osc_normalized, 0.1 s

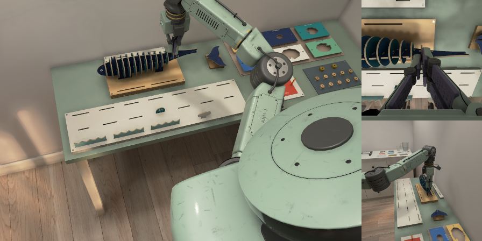R 811 -41 123, 0 -1 -100, -1 -100 1, 2. Base. Camera 48 266 971, 47 -24 -85, -31 -94 9

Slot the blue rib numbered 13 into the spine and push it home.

[-0.001, 0.003, 0.000, -0.003, -0.002, 0.013, 0.71, 0.000, 0.000, 0.000]
